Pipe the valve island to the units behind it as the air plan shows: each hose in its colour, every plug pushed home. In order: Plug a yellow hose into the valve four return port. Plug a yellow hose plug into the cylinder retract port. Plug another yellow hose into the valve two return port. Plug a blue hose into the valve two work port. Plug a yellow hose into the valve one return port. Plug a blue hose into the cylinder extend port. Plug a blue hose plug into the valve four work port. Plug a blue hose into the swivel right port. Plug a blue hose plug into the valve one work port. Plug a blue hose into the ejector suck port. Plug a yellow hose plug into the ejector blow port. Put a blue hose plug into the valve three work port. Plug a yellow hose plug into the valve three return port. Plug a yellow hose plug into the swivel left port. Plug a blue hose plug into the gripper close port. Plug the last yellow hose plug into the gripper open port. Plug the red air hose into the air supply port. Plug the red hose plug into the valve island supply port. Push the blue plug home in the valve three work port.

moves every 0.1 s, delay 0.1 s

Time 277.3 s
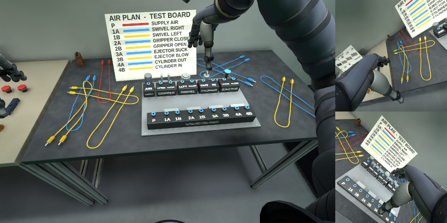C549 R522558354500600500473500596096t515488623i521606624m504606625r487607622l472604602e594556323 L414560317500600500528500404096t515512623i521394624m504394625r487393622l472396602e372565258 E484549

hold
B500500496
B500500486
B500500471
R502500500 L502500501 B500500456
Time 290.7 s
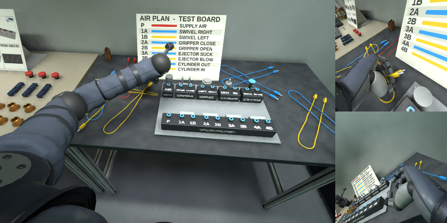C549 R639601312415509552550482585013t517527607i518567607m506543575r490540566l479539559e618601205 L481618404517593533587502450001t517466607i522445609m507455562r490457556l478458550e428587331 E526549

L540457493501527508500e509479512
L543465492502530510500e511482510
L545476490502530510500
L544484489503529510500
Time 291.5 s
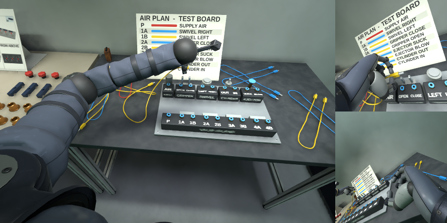C549 R639601312415509552550482585013t517527607i518567607m506543575r490540566l479539559e618601205 L517597395511595528517526405001t517466607i523445609m507455563r490457556l478458550e438576338 E526549

L541494483508528512500t503487493i499513492e513492504
L540495482509527513500t503485491i500515490e514492504
L540495482511527513500t503484491
L540495481512527513500t501489494i502511493m500500499
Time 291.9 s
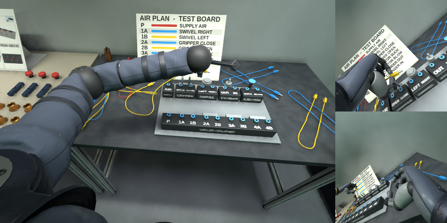C549 R639601312415509552550482585013t517527607i518567607m506543575r490540566l479539559e618601205 L535594388506593537471537412001t519466607i519445609m507455563r490457556l478458550e444572340 E526549

L538496479512526513500
L537495479513526512500t501487493i502513492
L537496478514526512500t501486492i498514490e514490502
L537496477515525512500t502487493i499513491e516488502
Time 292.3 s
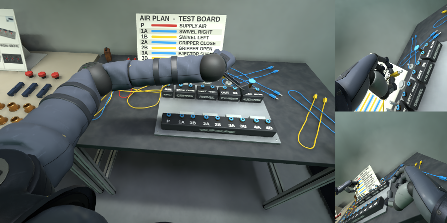C549 R639601312415509552550482585013t517527607i518567607m506543575r490540566l479539559e618601205 L551592380506585552433542439001t518466607i520445609m507455562r490457556l478458550e451569341 E526549

L536497476516524512500t502489494i502512493
L535498476516524512500t502487493i502513492
L533498475517524511500t501485491i503514490m500500501
L532497474518524510500t502483490i504516489
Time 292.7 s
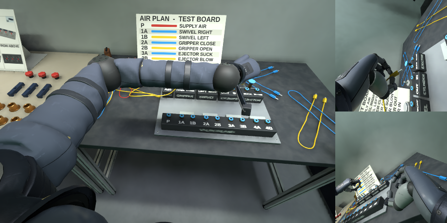C549 R639601312415509552550482585013t517527607i518567607m506543575r490540566l479539559e618601205 L567591370512572568410537477001t519466607i519445609m507455562r490457556l478458550e458565342 E526549

L532498473519524510500t502482489i504518487e516486500
L531498473519524510500t502481488i504519486
L530499473519523509500
L529501472520523508500
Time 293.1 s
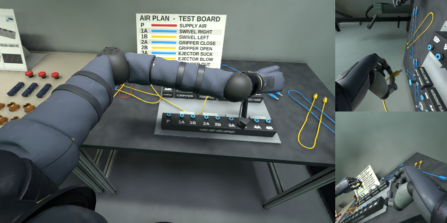C549 R639601312415509552550482585013t517527607i518567607m506543575r490540566l479539559e618601205 L582589359529554579405523520001t519466607i519445609m507455563r490457556l478458550e465559342 E526549

L527506472521523507500
L524514475519521506500
L517530482513514504500
L509540489507508501500t501481488e506528495
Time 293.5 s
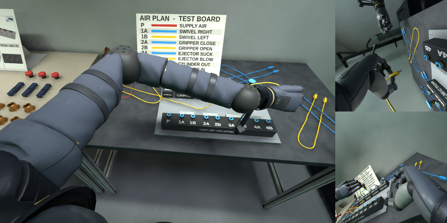C549 R639601312415509552550482585013t517527607i518567607m506543575r490540566l479539559e618601205 L594592348550534580415503552001t519466607i519445609m507455563r490457556l478458550e473557340 E526549

L503540496503504500500t501483490i504517488e502532494
L500532499t500487493i503513491m500500499e499526495
L499523500t500491495i502510494
L499515500
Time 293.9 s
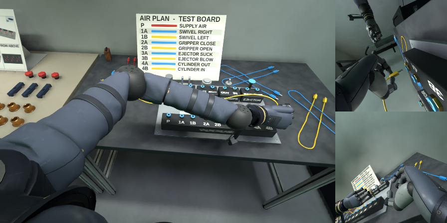C549 R639601312415509552550482585013t517527607i518567607m506543575r490540566l479539559e618601205 L596608346553531579417500556001t519466607i519445609m507455562r490457556l478458550e475569338 E526549

L500506500
Lt501490494i503512492m500500501
Lt501488493i503514491
Lt502486492i504515490
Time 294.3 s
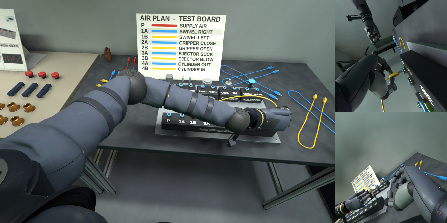C549 R639601312415509552550481585013t517527607i518567607m506543575r490540566l479539559e619601205 L596610346554531579418500557001t517466607i518445609m507455562r490457556l478458550e475572337 E526549

Lt502484490i504517487
Lt502482489i504519486
L499504501t503481488
hold
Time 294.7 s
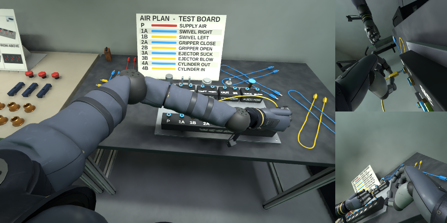C549 R639601312415509552550481585013t517527607i518567607m506543575r490540566l479539559e619601205 L596610346554531578418500557001t517466607i519445609m507455563r490457556l478458550e475572337 E526549

R500500501498499501500
R501500501495499503500
R501500501491498504500
R501500501487496506500
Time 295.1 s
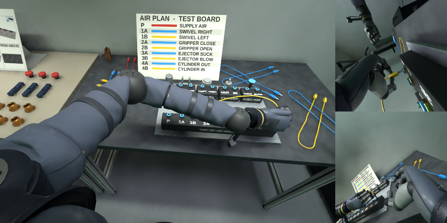C549 R639601312414509550549487586013t517527607i518567607m506543575r490540566l479539559e619600205 L596610346554531578418500557001t517466607i519445609m507455563r490457556l478458550e475572337 E526549

R501498501483494507500
R502498501480494507500
R502499501480494507500
R501500501482495506500
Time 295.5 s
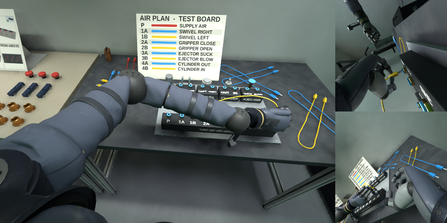C549 R639600312409512540542515590013t517527607i518567607m506543575r490540566l479539559e624593207 L596610346554531578418500557001t517466607i519445609m507455563r490457556l478458550e475572337 E526549

R501504501485495505500
R501508501488496504500
R501510501491497503500
R500510501494498501500
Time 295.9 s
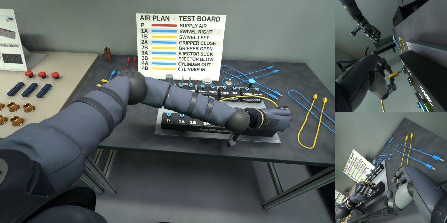C549 R640603311406512532534536587013t517527607i518567607m506543575r490540566l479539559e627587211 L596610346554531578418500557001t516466607i519445609m507455563r490457556l478458550e475572337 E526549

R500508501
hold
R500501500500500500500
hold
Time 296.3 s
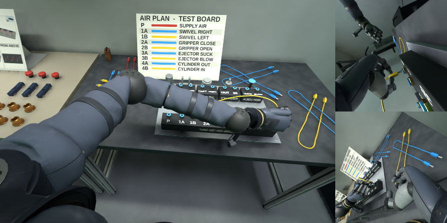C549 R639605311405513530532539586013t517527607i518567607m506543575r490540566l479539559e627587214 L596610346554531578418500557001t516466607i519445609m507455563r490457556l478458550e475572337 E526549

hold
L498502501
L496500501
L496501501
L497503500
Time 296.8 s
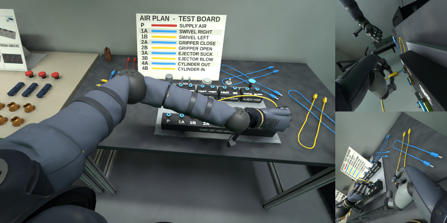C549 R639605311405513530532539586013t517527607i518567607m506543575r490540566l479539559e627587213 L595610346554531578418500557001t517466607i519445609m507455563r490457556l478458550e474572337 E526549

L498505500
L499506500
L499506500
L498506498
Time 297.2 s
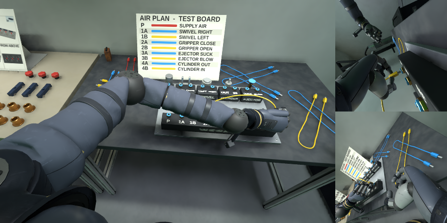C549 R639605311405513530533539586013t517527607i518567607m506543575r490540566l479539559e627587213 L594611346554531578417500556001t517466607i519445609m507455563r490457556l478458550e473573337 E526549

L498506499497500502500
L499506499494500504500t503482489i504520485
L499507500492500505500
L498509500492500506500
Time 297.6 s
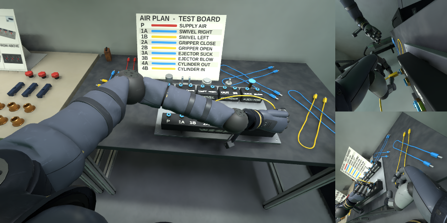C549 R639605311405513530533539586013t517527607i518567607m506543575r490540566l479539559e627587213 L594612345553535577417500556001t516466607i519445610m507455563r490457556l478458550e474572337 E526549

L498512500493500505500
L498514500494500505500
L497515501495500504500
L498514501
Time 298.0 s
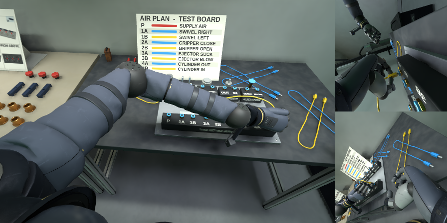C549 R639605311405513530533539586013t517527607i518567607m506543575r490540566l479539559e627588214 L594613345551545574418500557001t514465606i518444610m507455563r490457556l478458550e476566339 E526549

L498512501
L497512501
hold
hold
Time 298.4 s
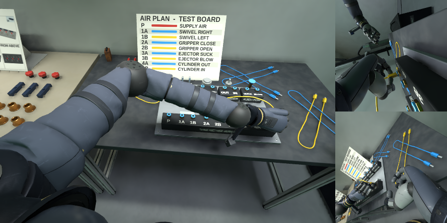C549 R639605311405513530533539586013t517527607i518567607m506543575r490540566l479539559e627587214 L594614346551546573418501557001t514465606i518444610m507455563r490457556l478458550e476566339 E526549

L498508501
L498504501
L498502502
L498500502
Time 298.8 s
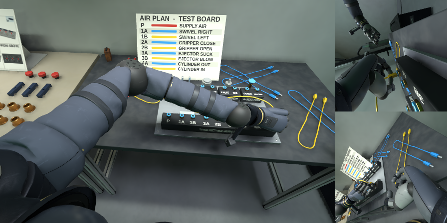C549 R639605311405513530532539586013t517527607i518567607m506543575r490540566l479539559e627587213 L594614345550547573418500557001t514465606i518444610m507455563r490457556l478458550e476566338 E526549

hold
hold
Lt504486492i504516489
Lt501495498i501506497
Lt500501500i500499500
